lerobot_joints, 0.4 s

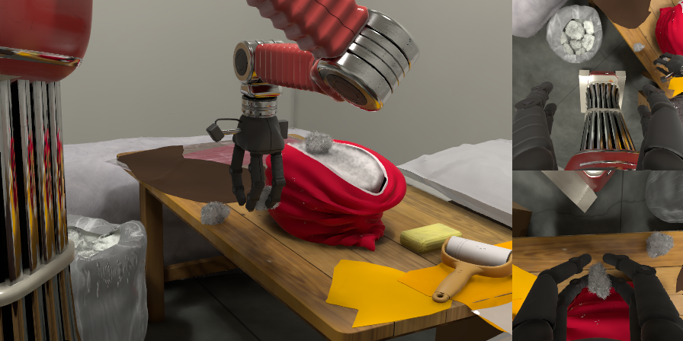R joints 30 51 -47 111 48 -85 1, 411 -283 83, -1 2 -100, 72 70 1, 16, tips 18 -16 146, 18 15 146, -18 16 147, -18 -16 146. L joints 106 27 -78 122 -80 100 7, 396 53 443, 0 0 -100, 0 -100 0, 126, tips 18 74 147, 18 -74 147, -18 -74 147, -18 74 147. Torso joints 248. Camera -817 -666 522, 91 29 -29, 30 -95 2
{"right_j1.pos": 30.3, "right_j2.pos": 50.6, "right_j3.pos": -46.9, "right_j4.pos": 111.0, "right_j5.pos": 48.1, "right_j6.pos": -84.6, "right_j7.pos": 1.2, "right_grip.pos": 12, "right_thumb_x.pos": 18.4, "right_thumb_y.pos": -16.1, "right_thumb_z.pos": 146.4, "right_index_x.pos": 18.4, "right_index_y.pos": 15.5, "right_index_z.pos": 146.3, "right_middle_x.pos": -18.4, "right_middle_y.pos": 16.2, "right_middle_z.pos": 146.6, "right_ring_x.pos": -18.4, "right_ring_y.pos": -15.9, "right_ring_z.pos": 146.2, "left_j1.pos": 106.0, "left_j2.pos": 26.9, "left_j3.pos": -78.0, "left_j4.pos": 122.4, "left_j5.pos": -79.7, "left_j6.pos": 99.7, "left_j7.pos": 6.7, "left_grip.pos": 100, "left_thumb_x.pos": 18.4, "left_thumb_y.pos": 74.0, "left_thumb_z.pos": 146.6, "left_index_x.pos": 18.4, "left_index_y.pos": -74.0, "left_index_z.pos": 146.6, "left_middle_x.pos": -18.4, "left_middle_y.pos": -74.0, "left_middle_z.pos": 146.6, "left_ring_x.pos": -18.4, "left_ring_y.pos": 74.1, "left_ring_z.pos": 146.5, "t1.pos": 248.2}

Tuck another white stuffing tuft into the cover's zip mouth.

{"right_j1.pos": 36.3, "right_j2.pos": 55.4, "right_j3.pos": -40.8, "right_j4.pos": 116.8, "right_j5.pos": 60.6, "right_j6.pos": -94.0, "right_j7.pos": 1.0, "right_grip.pos": 13, "right_thumb_x.pos": 18.4, "right_thumb_y.pos": -16.2, "right_thumb_z.pos": 146.4, "right_index_x.pos": 18.4, "right_index_y.pos": 15.8, "right_index_z.pos": 146.4, "right_middle_x.pos": -18.4, "right_middle_y.pos": 16.0, "right_middle_z.pos": 146.0, "right_ring_x.pos": -18.4, "right_ring_y.pos": -15.9, "right_ring_z.pos": 146.1, "left_j1.pos": 106.0, "left_j2.pos": 26.9, "left_j3.pos": -78.0, "left_j4.pos": 122.4, "left_j5.pos": -79.8, "left_j6.pos": 99.7, "left_j7.pos": 6.7, "left_grip.pos": 100, "left_thumb_x.pos": 18.4, "left_thumb_y.pos": 74.0, "left_thumb_z.pos": 146.6, "left_index_x.pos": 18.4, "left_index_y.pos": -74.0, "left_index_z.pos": 146.6, "left_middle_x.pos": -18.4, "left_middle_y.pos": -74.0, "left_middle_z.pos": 146.6, "left_ring_x.pos": -18.4, "left_ring_y.pos": 74.1, "left_ring_z.pos": 146.5, "t1.pos": 248.2}
